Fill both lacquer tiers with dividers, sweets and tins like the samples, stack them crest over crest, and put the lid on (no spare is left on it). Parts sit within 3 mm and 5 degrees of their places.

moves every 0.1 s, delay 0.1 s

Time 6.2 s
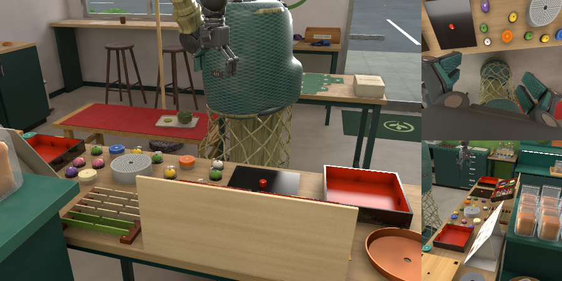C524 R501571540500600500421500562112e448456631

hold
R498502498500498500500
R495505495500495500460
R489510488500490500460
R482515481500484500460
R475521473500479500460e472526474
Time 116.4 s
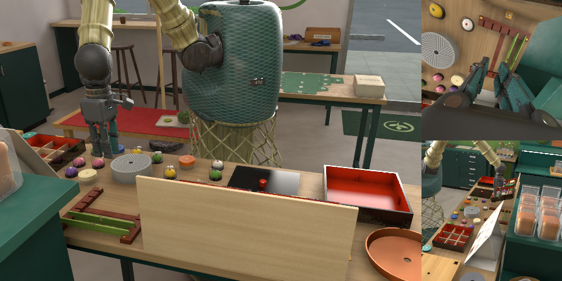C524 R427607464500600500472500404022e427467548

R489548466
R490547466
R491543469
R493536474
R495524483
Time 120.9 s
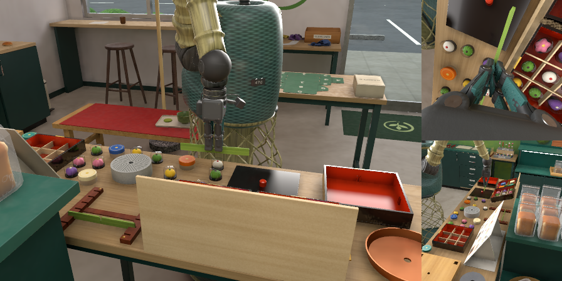C524 R503611489498600500482500402003e475453549

R564491491500498498500
R564491490
R563491490500498499500
R564491491500498499500
R565491491500498499500e536508497
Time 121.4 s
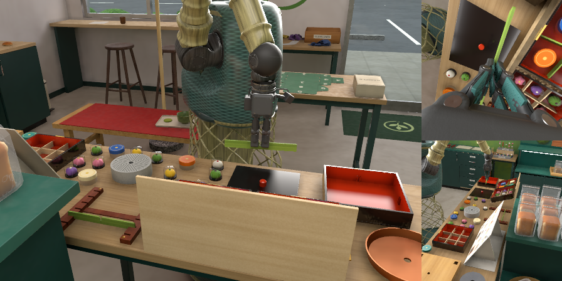C524 R536606484499600500485500401003e494455548

R564491491500498499500
R564491491500498499500
R563490491500498499500
R563491491500498499500
R563491491
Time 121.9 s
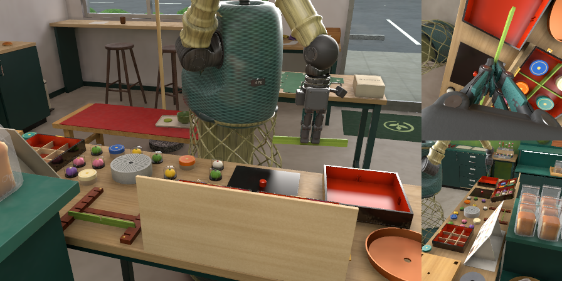C524 R570601480499600501489500401003e513460546

R562492492500498499500
R560493492
R553499493499498499500
R544507494
R532519496500498499500
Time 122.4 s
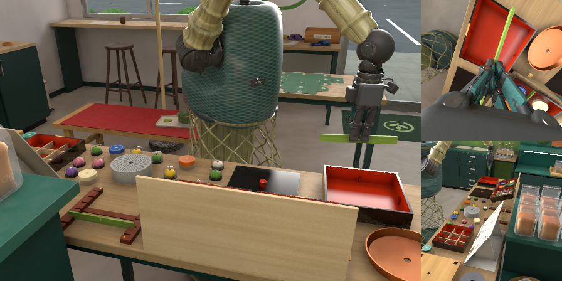C524 R601598476499600500492500400003e531468544

R519530497
R507539498500498499500e517520488
R501544500e516520488
R500545501499499500500e514521487
R499542501e513520487
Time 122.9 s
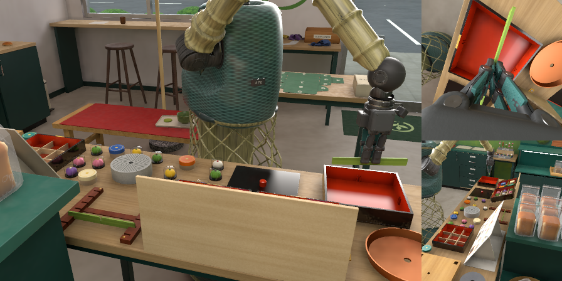C524 R608617475500600501495501400003e542479537

R499531500
R498518500
R499508501
hold
R500500500
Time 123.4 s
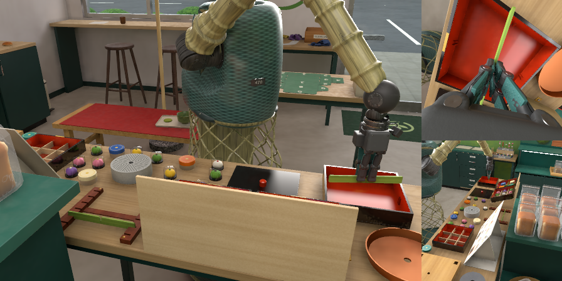C524 R608629475500600500495500400003e546486533

hold
R500500500
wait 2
R500505501
R500510501e497506492
R501514501500501500500e495509488
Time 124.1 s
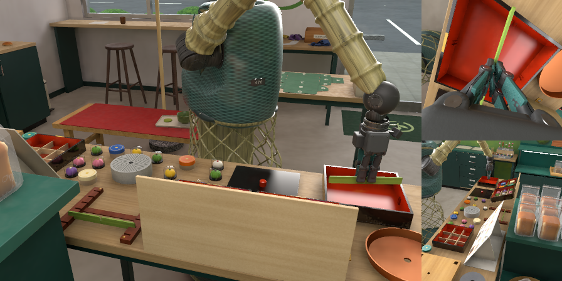C524 R608631475500600500495500400003e546487532

R502514501500504500500e500509491
R501510501500510500500e506506499
R501505501500515500500e504502501
R499502501500513500500e499501498
R499502500500508500500
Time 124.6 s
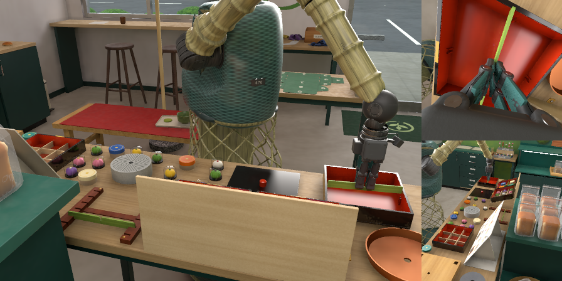C524 R608636475500600500479500402003e547491529

R500507500
R501512500
R501515500
R500515500
R500512501
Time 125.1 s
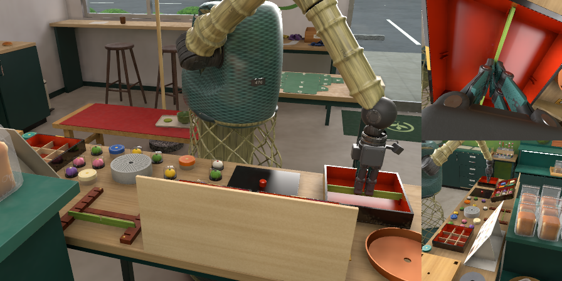C524 R608641475500600500475500403003e548493528

R500507501
hold
R500501500
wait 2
R500500500
hold
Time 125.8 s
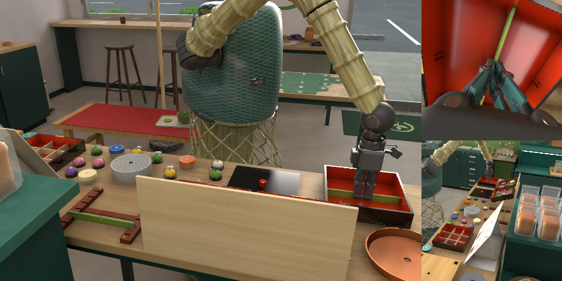C524 R608644475500600500475500403003e549496527

hold
hold
R500500500500500500512
hold
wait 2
R500497500
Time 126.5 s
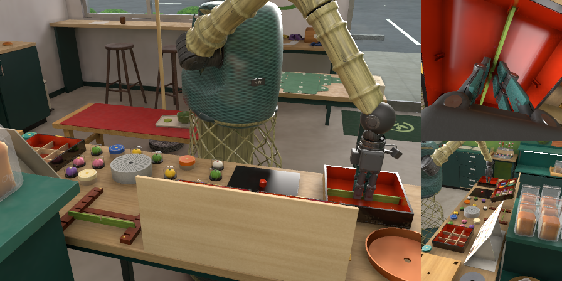C524 R608644475500600500475500403018e549496526

R500490500
R499481501
R495471502
R487468502500500501500
R475473503501500502500
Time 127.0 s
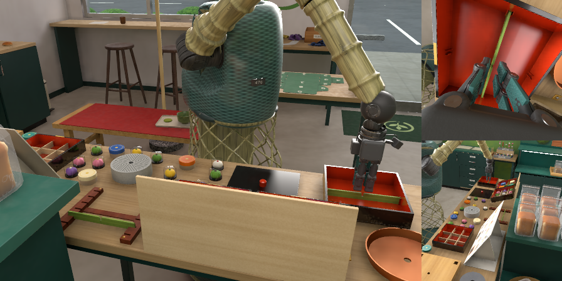C524 R607634475500600500475500403018e546490529

R462482505501501503504
R450492506501501503500
R442498508501500504500
R439501509502500504500
R438502509502500504500
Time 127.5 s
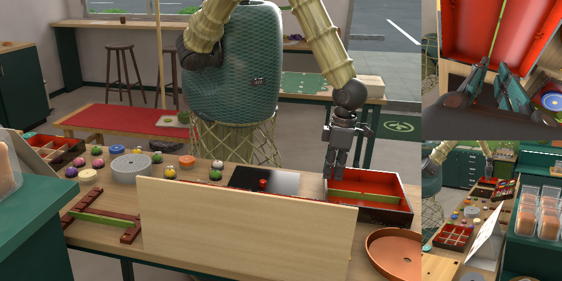C524 R582628479494600501474500403022e534479532

R438502509501500505500
R438502509501500505500
R438501510501500505500
R438502509501500504500
R438502508501501504500
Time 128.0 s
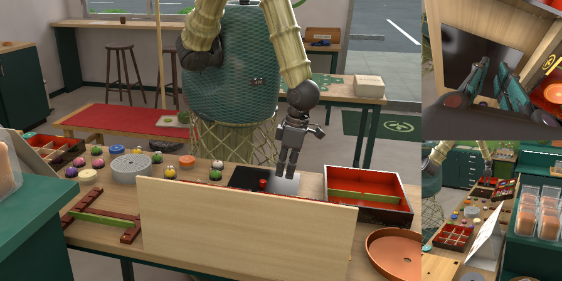C524 R549629484487599503474500403022e521471533

R438502509502500505500
R438501509501500505500
R438501509501500505500
R438501509501500505500
R438501509501500505500
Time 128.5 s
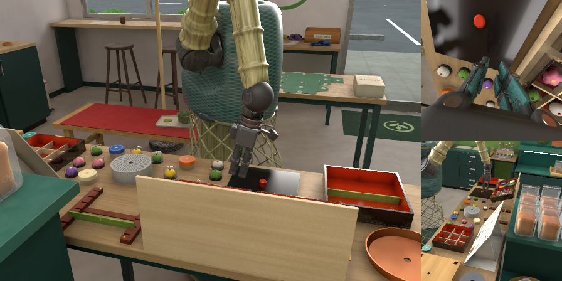C524 R515630488481598506474500404022e508466534

R438501509501501504500
R438501508501500504500
R437502508501500505500
R439502505501500505500
R442501498501500505500
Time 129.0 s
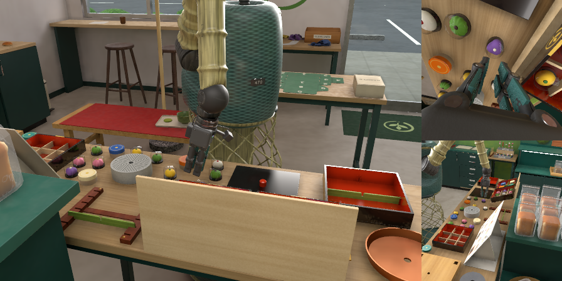C524 R482631493474596508473501404022e496464533

R443501489501500505500
R446502477501500505500
R450502465501500505500
R453502453501500505500
R456502444501500505500
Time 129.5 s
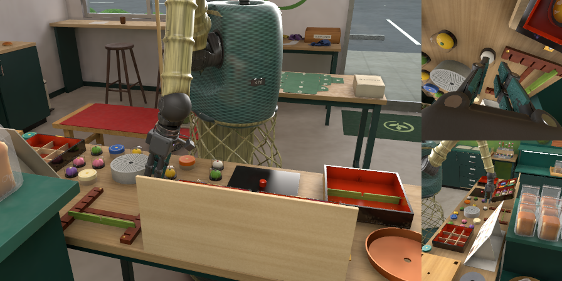C524 R453632482468594510473501404022e484468527

R458502440500500505500
R461503441500500505500
R467506449500500505500
R475509461500500504500
R485508475
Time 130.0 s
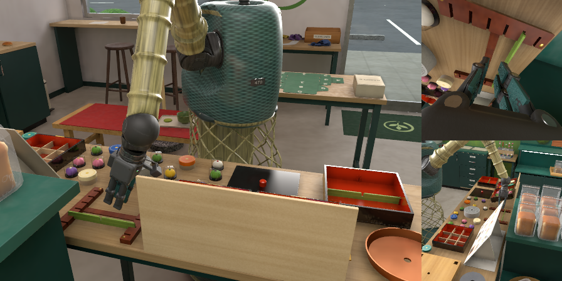C524 R433635454461591513472501404022e472482514

R492506486
hold
R500500498
R501500499
R500500499500500501500
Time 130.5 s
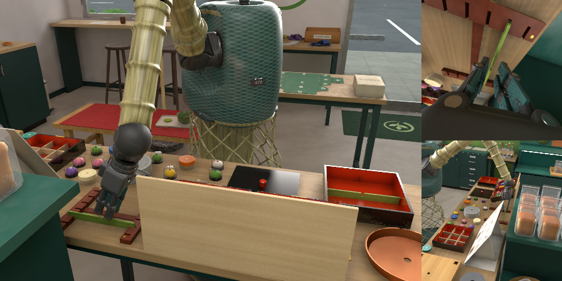C524 R430637449460591512472501404022e470487509

hold
hold
hold
R501504501
R501509500
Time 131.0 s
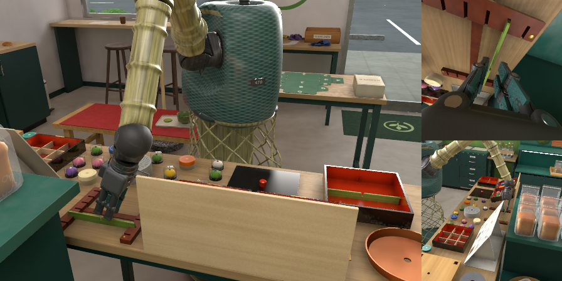C524 R430638448459591512472500404022e471488509

R500514500
R500516500
R500513501
R500508500499500500478
hold
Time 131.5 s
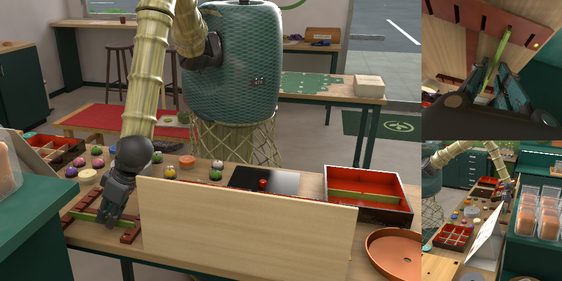C524 R430645448459591512472501404022e471492505

hold
hold
hold
Re490499501
Re478499503
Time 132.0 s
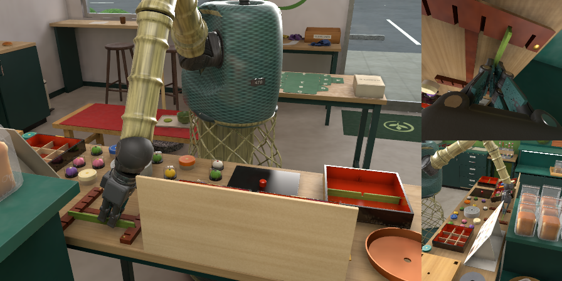C524 R430645448459591512472500404003e471493505

R500500501e472500504
Re470501505
Re469501505
Re469503505
Re469504505
